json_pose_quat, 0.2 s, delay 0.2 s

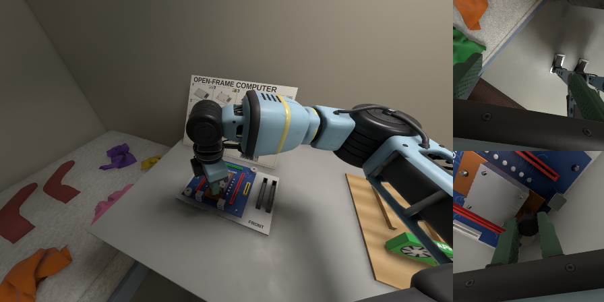R 483 -20 80, 0 0 -100, -97 -25 0, 23. L 358 460 103, -1 0 -100, 0 -100 0, 110. Base. Camera 220 -14 442, 74 -13 -66, -17 -99 0
{"right": {"position": [0.483, -0.020, 0.080], "rotation": [0.002, 0.792, -0.611, -0.001], "gripper": 0.023}, "left": {"position": [0.358, 0.460, 0.103], "rotation": [0.002, 1.000, 0.000, -0.004], "gripper": 0.110}, "base": [0.000, 0.000, 0.000]}

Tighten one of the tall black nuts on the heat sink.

{"right": {"rotation": [0.002, 0.786, -0.618, -0.001], "gripper": 0.038}, "left": {"position": [0.358, 0.460, 0.102]}}
